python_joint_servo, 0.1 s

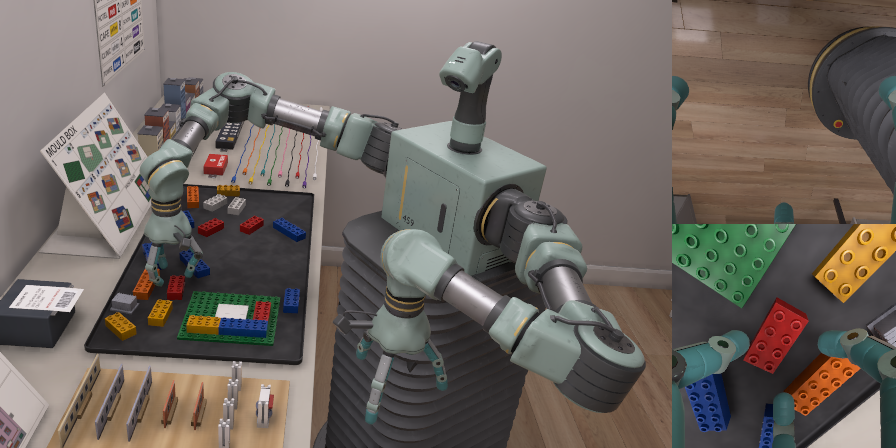R joints 109 47 -123 93 -102 84 -136, 525 -317 56, 0 0 -100, 88 -47 0, 59, tips 0 -38 147, 32 18 146, -33 19 146. L joints 92 58 -78 130 -124 124 -60, 372 257 133, 0 0 -100, 0 -100 0, 142, tips 0 82 147, 71 -41 147, -71 -41 147. Torso joints 259. Base. Camera 926 828 843, -52 -71 -48, -83 55 8
right.servo_j([1.906, 0.818, -2.142, 1.619, -1.774, 1.475, -2.377])
right.gripper.move(0.059)
right.move_thumb(0.000, -0.038, 0.147)
right.move_index(0.032, 0.018, 0.146)
right.move_middle(-0.033, 0.019, 0.146)
left.servo_j([1.604, 1.005, -1.355, 2.263, -2.161, 2.170, -1.055])
left.gripper.move(0.142)
left.move_thumb(0.000, 0.082, 0.147)
left.move_index(0.071, -0.041, 0.147)
left.move_middle(-0.071, -0.041, 0.147)
torso.move(0.259)
base.move(0.000, 0.000, 0.000)

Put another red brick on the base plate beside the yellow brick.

right.servo_j([1.896, 0.817, -2.141, 1.624, -1.779, 1.465, -2.365])
right.gripper.move(0.060)
right.move_middle(-0.033, 0.019, 0.147)
